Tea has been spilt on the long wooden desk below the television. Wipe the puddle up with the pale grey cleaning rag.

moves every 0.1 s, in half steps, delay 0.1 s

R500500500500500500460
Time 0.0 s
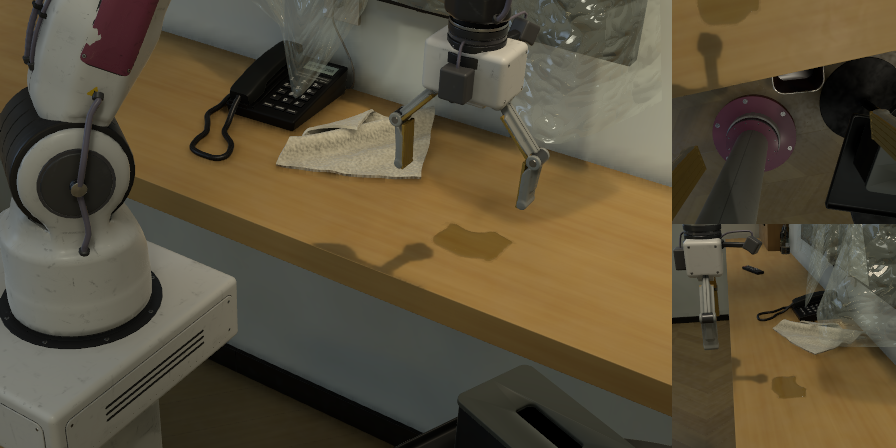C533 R539663527500600500583500445144

R497502513502502499460
R495506532503502497460
R488512561506506495500
R484518588508508494460
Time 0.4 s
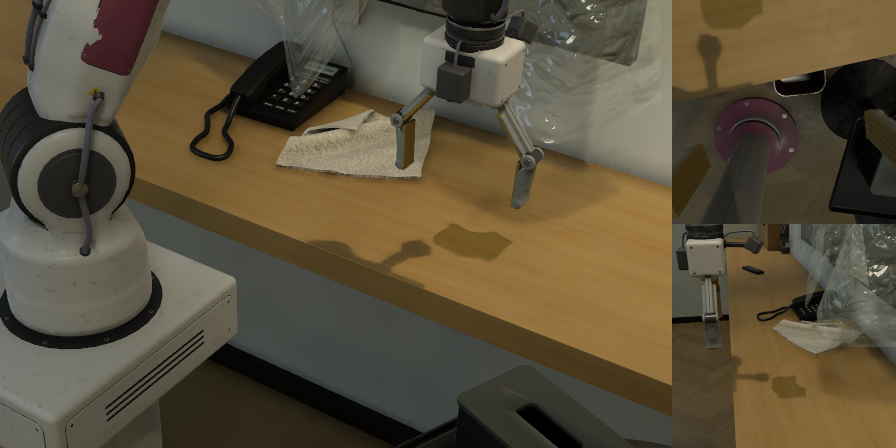C533 R539663529501600501583500444137

R480522612509510492465
R477526627511510491500
R474528637512510490500
R474528639514512489500
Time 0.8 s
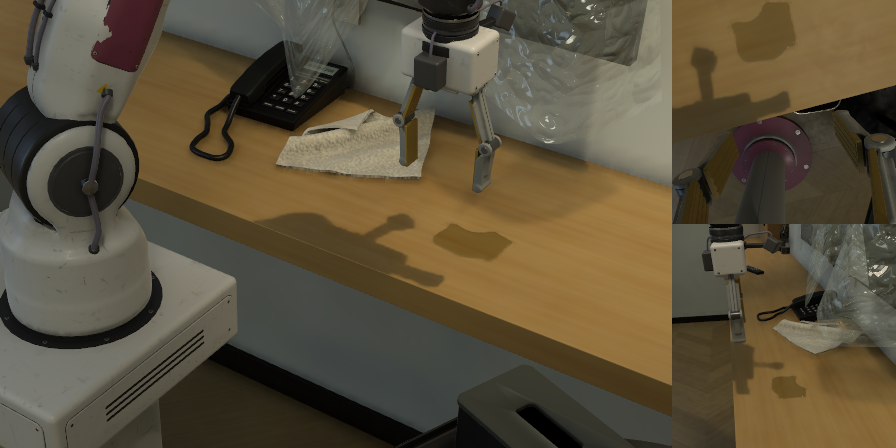C533 R535667548505600505580499440080

R474528639514512489500
R474528639514512489500
R475528641514512489500
R474528642514512489500
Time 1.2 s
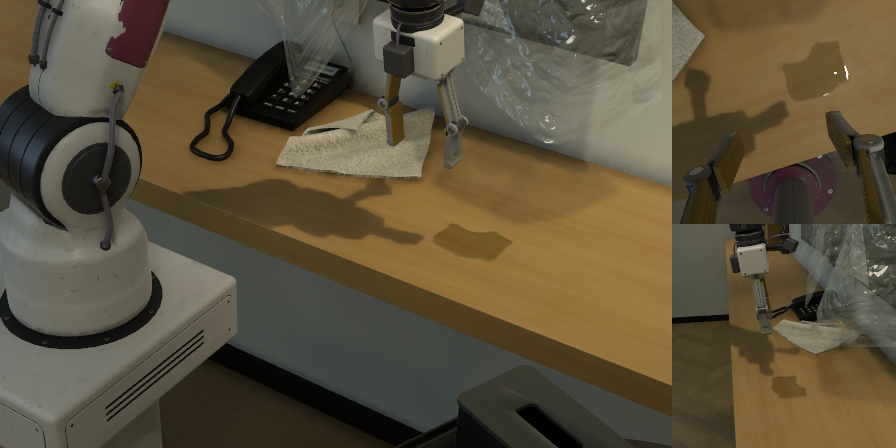C533 R531671571512599511575498434079

R474528642515512490500
R474526642515512490500
R474528639515512490500
R474532639514512489500
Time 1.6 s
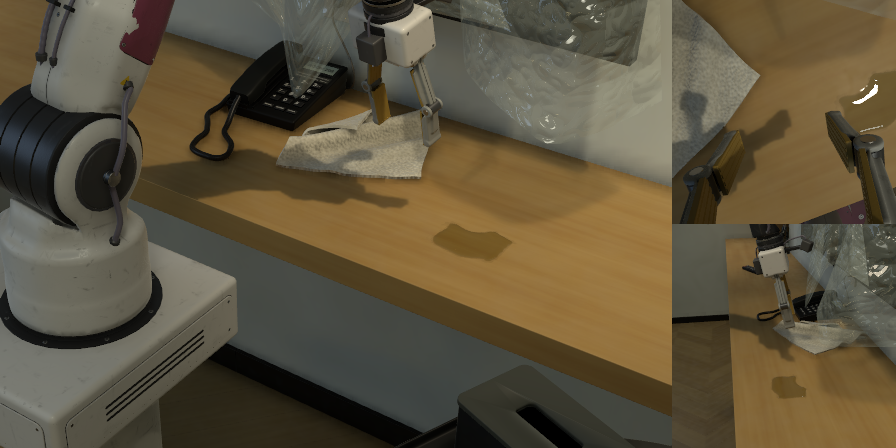C533 R526676594519597517570499429079

R475544634512510490500
R477560627509506492500
R479572607
R484580585
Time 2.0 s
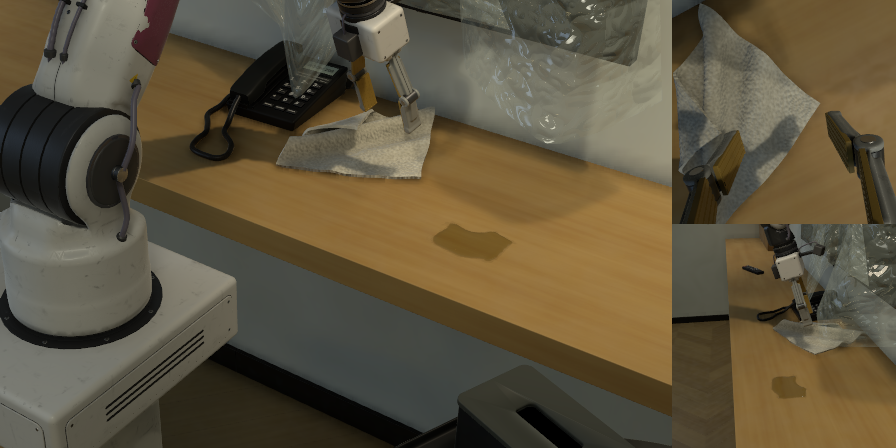C533 R523682613525595521566499425079

R489576560
R493566539
R498544523
R499524511
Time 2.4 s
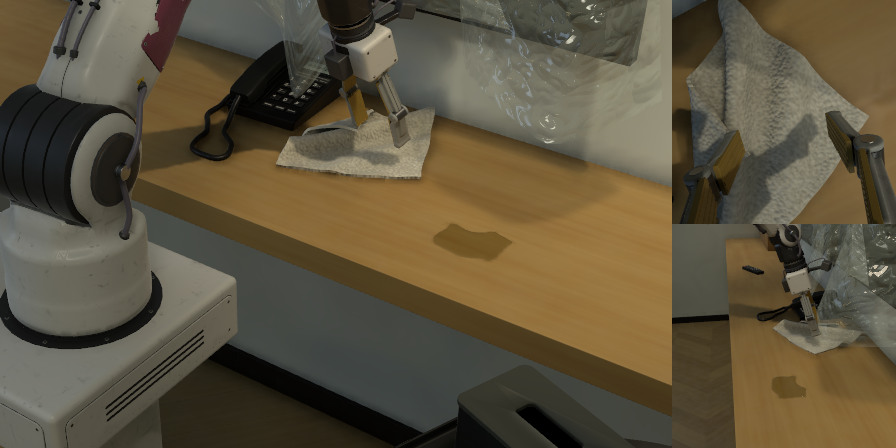C533 R520696626525594522566499425079

hold
hold
hold
hold
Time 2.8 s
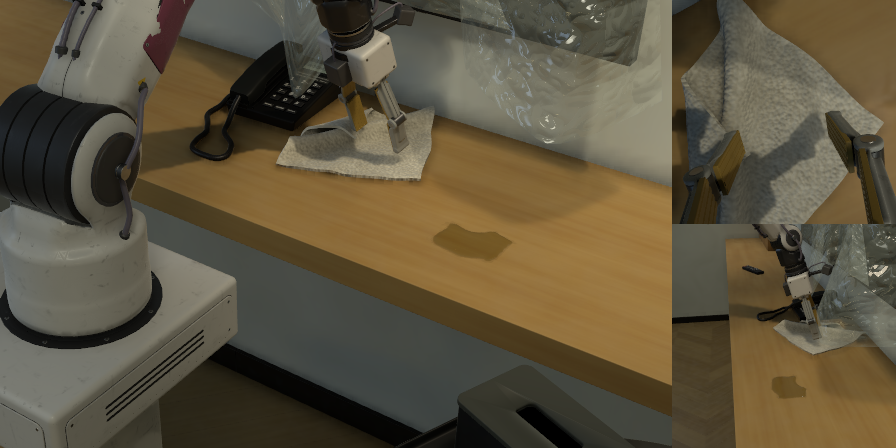C533 R520697627525594522566500425079

R500502500
R500508500
R500512500
R500514500
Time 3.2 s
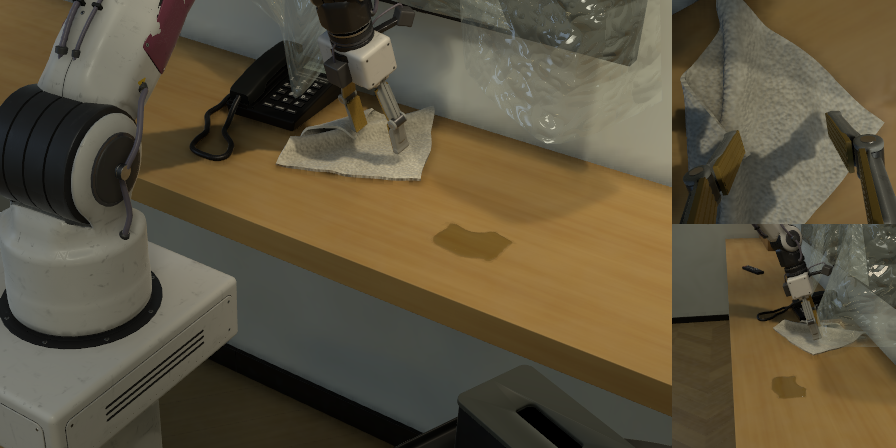C533 R520698627525594522566500425079

R500514500
R500514500
R499516498
R499516498
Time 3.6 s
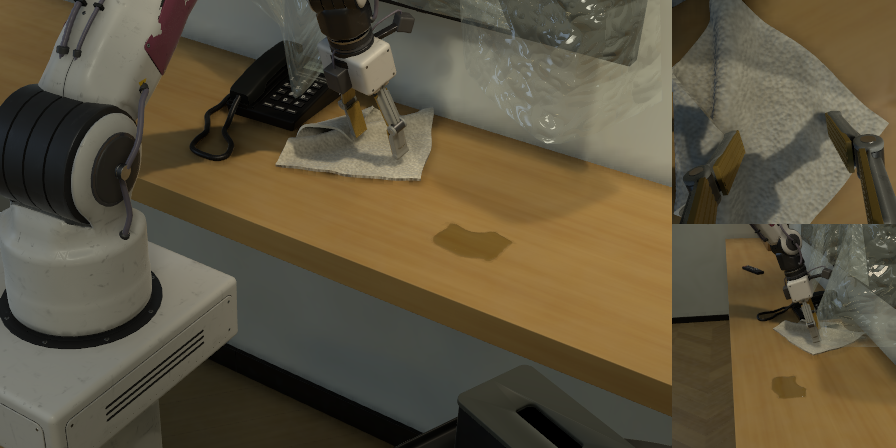C533 R520700627525594522566500425079

R499516498
R500516500
R500514500
R501514502
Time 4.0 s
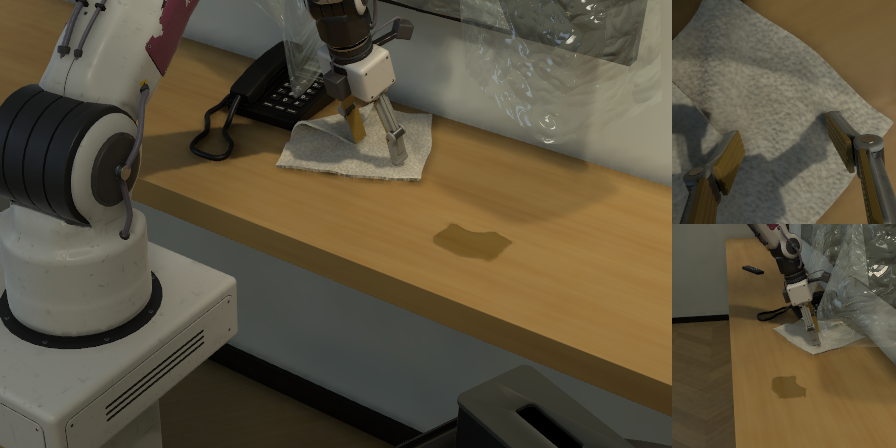C533 R520703626525594522566500425079

R500514500
R500500500
hold
hold
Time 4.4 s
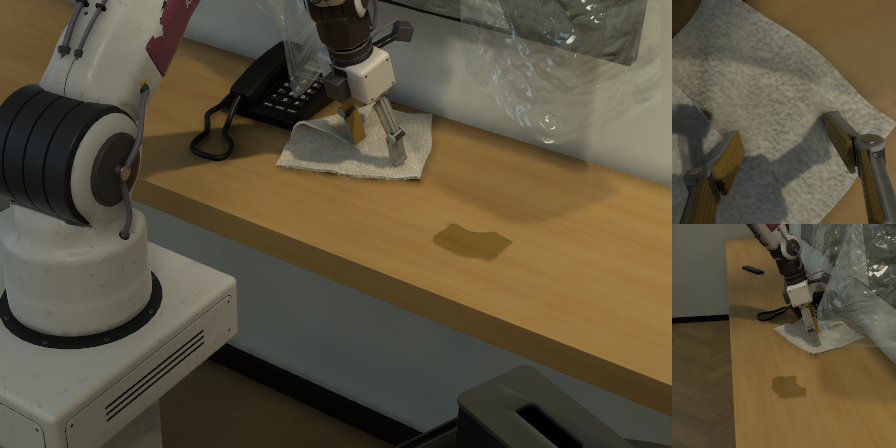C533 R520703627525594523567500425079

hold
R500500500
hold
R500500500500500500490
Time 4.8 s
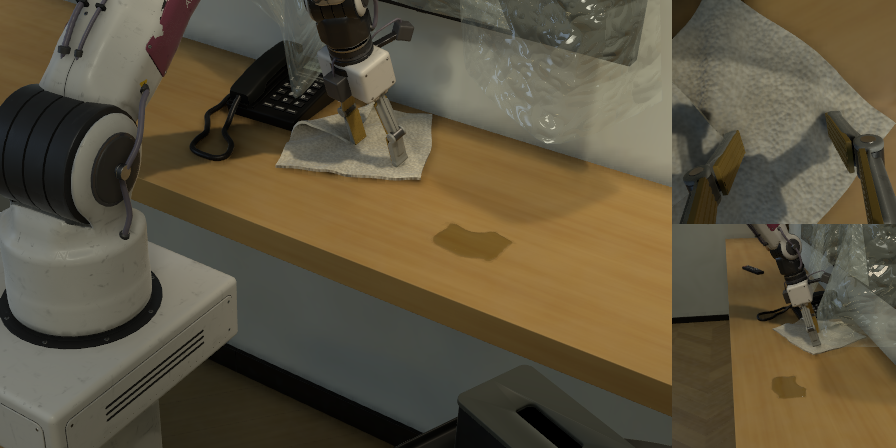C533 R520703627525594523566500425079

R500500500500500500490
R500500500500500500490
hold
hold
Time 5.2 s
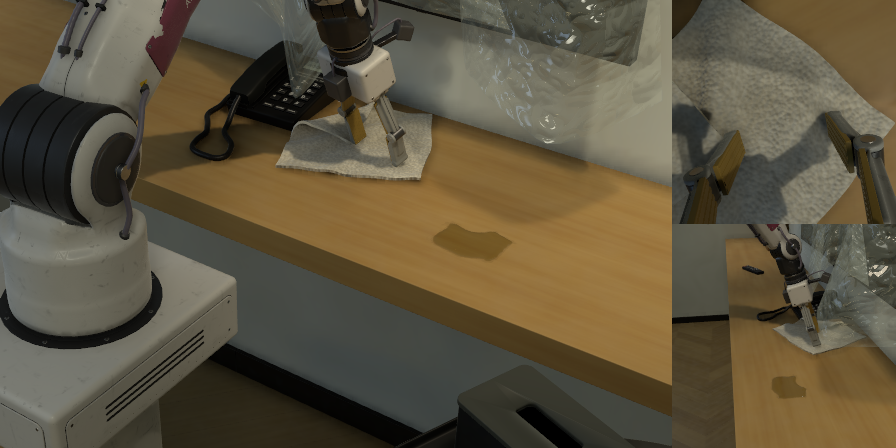C533 R520703627525594523566500425074

R502502499499500498490
R502502499499500498490
R502502499500500500490
R500502500500500500490
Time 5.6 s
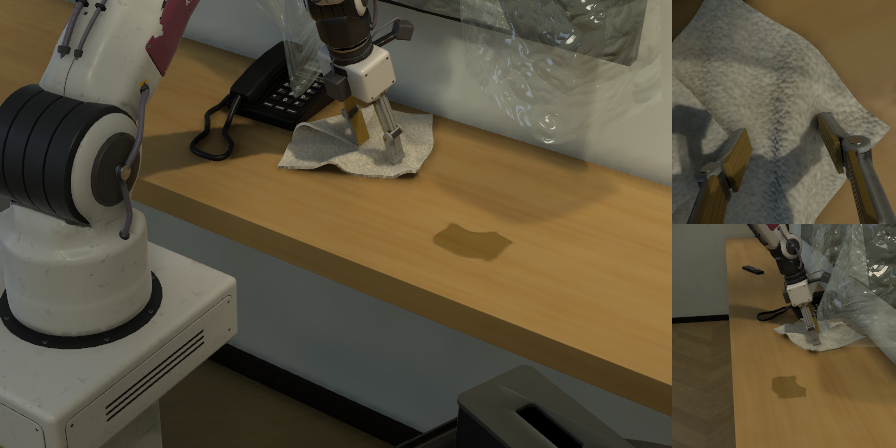C533 R520703627525594523566500425066

R502504499500500500490
R500504500499500498490
R500504497499500498490
R499504498499500498490
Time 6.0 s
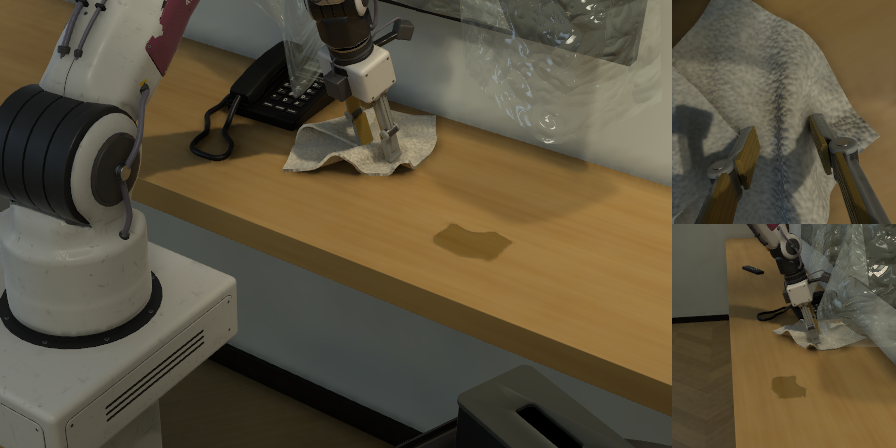C533 R520703627525594523566500425046

R500504497500500500490
R500504500500500500490
R502504499498500501490
R502504499497500500490
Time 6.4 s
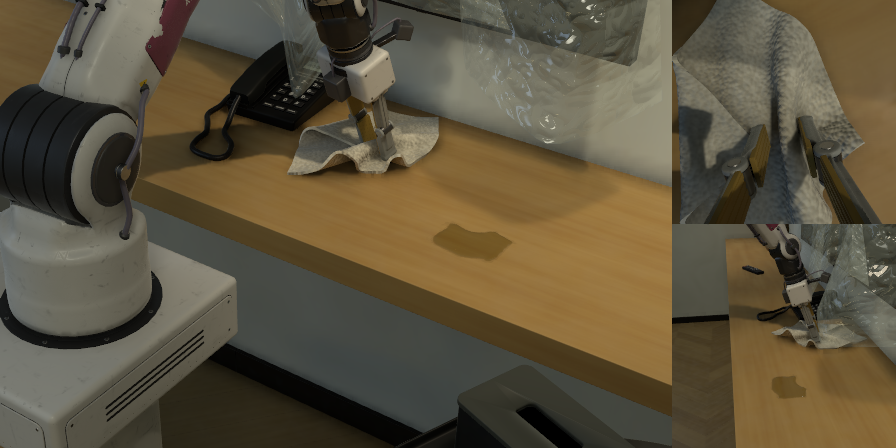C533 R520703626526594523566501425030

R502502499499500498490
R500502500499500498490
R500502500500500500494
R500502500500500500495
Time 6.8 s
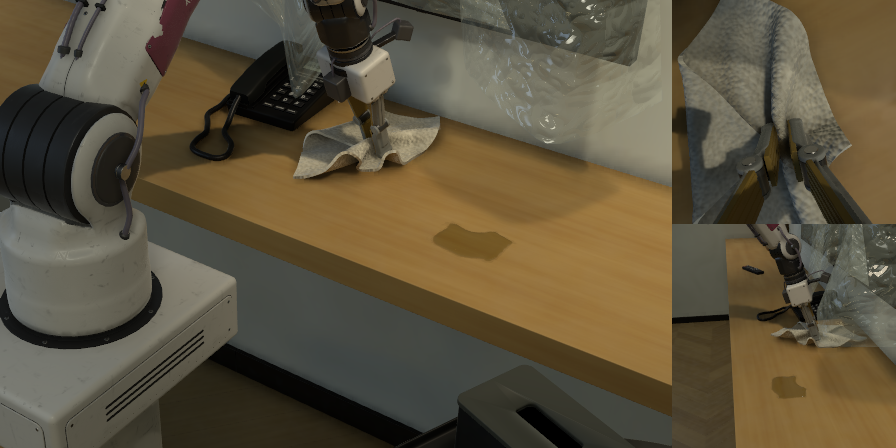C533 R520703626526594523566500425010

hold
hold
hold
R500500500500500500490
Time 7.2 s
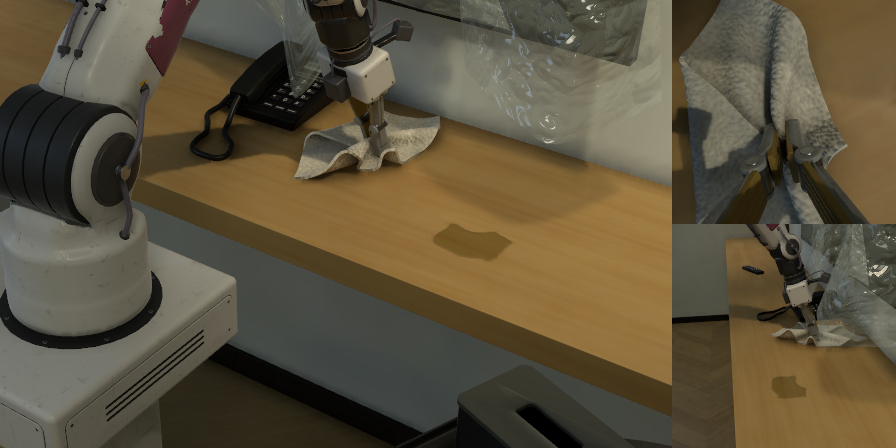C533 R520703626526594523567500425005

hold
hold
hold
hold
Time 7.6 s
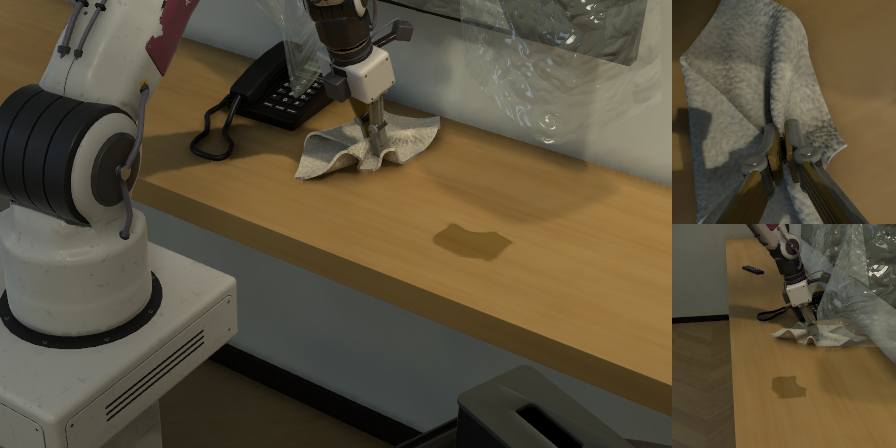C533 R520703626526594523567500425005

hold
R502484499
R503466495
R507440487
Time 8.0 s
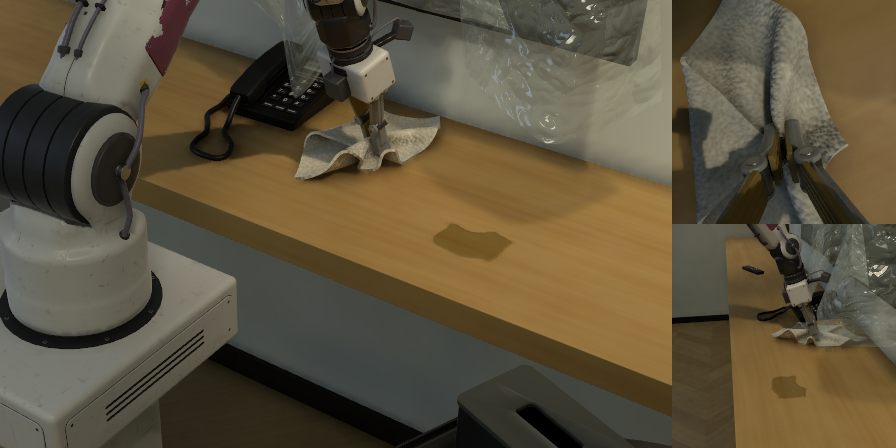C533 R520702626526594523567500425005

R512424477
R521418460
R531422439
R541440420
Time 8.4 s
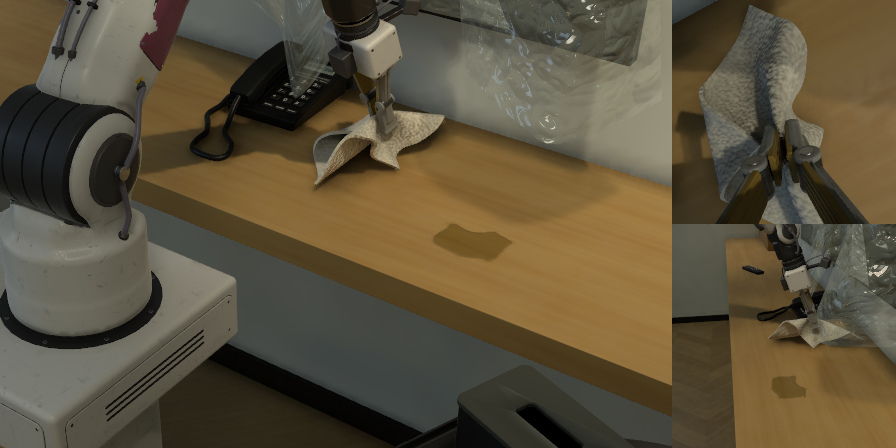C533 R522690622526594523567500425005

R545456409
R546474411
R543484419
R534492434
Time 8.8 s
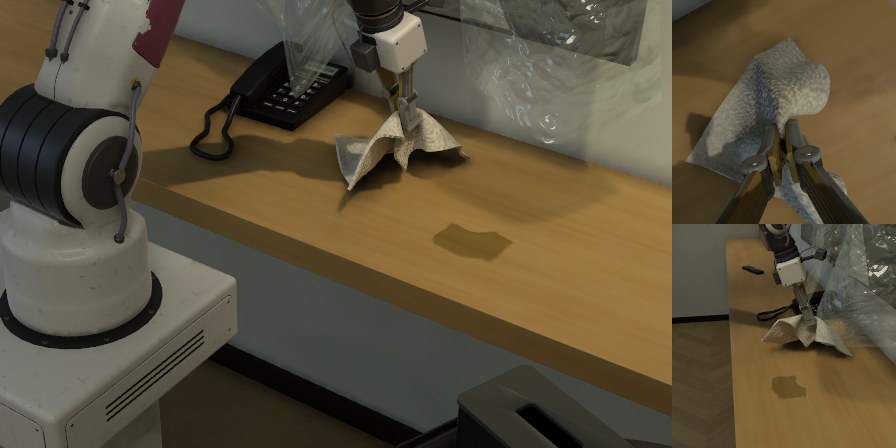C533 R529683608525594523567501425005

R525494451
R514496470
hold
hold
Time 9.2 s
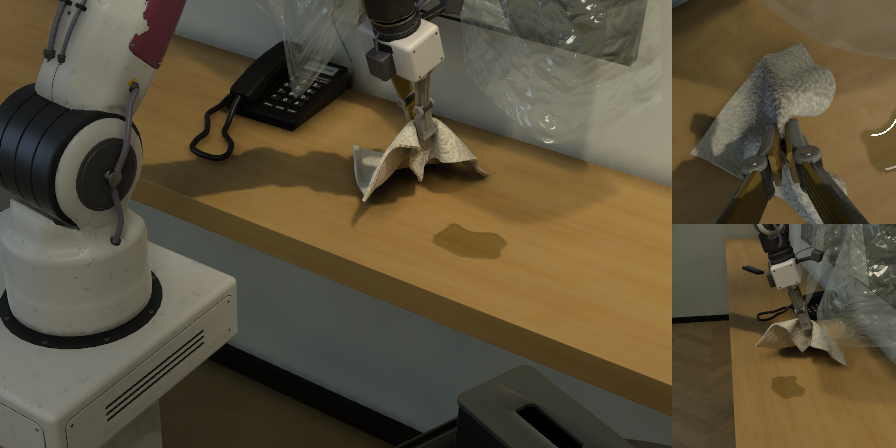C533 R534682600526594523567500425005

hold
hold
hold
hold
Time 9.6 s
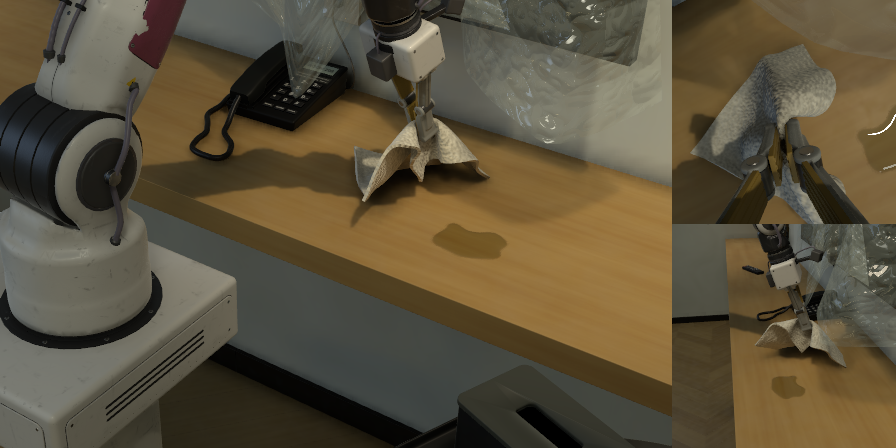C533 R534682600526594523567500425005

hold
hold
R509502482498500501500
R523506461495500504500
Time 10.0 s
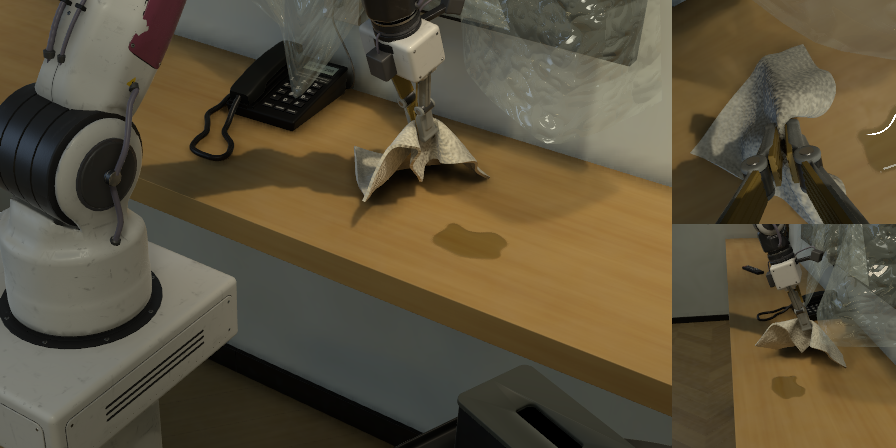C533 R534682600526594523567500425005

R537508431495500507500
R549514411493500508500
R556526395492500509500
R558544391490502510500
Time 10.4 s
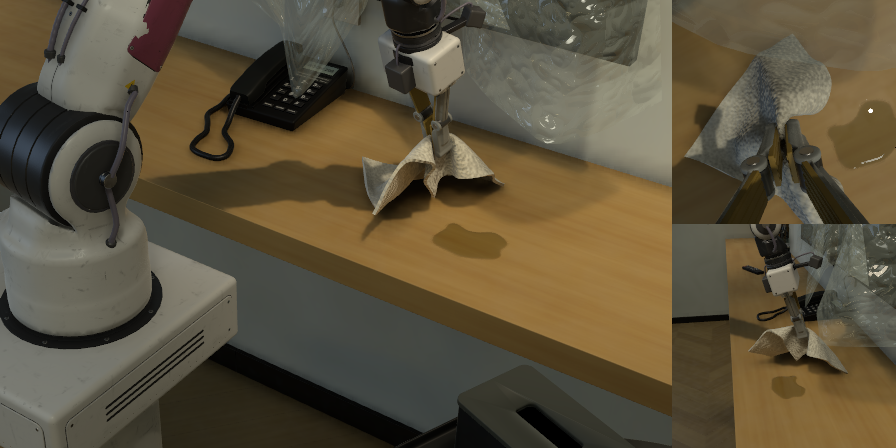C533 R539683591523595521567500425005

R550562406491502508500
R537574429494502505500
R523574455
R514566473
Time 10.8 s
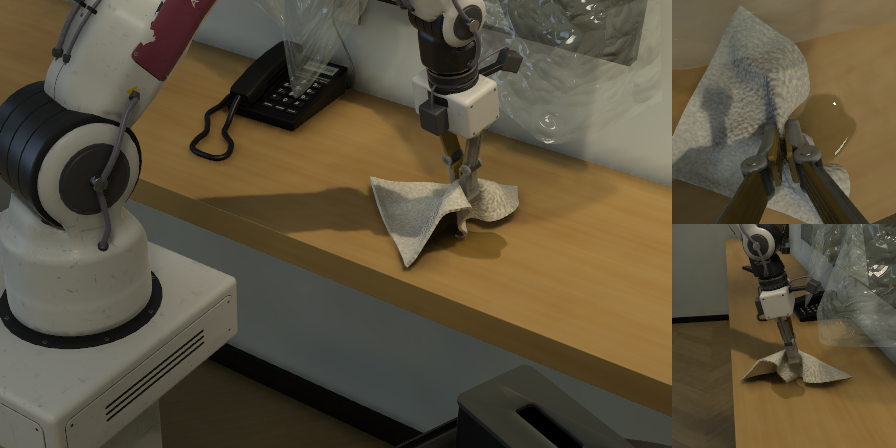C533 R548693574518597516566500425005

R509550485
R504538492
R502522496
hold
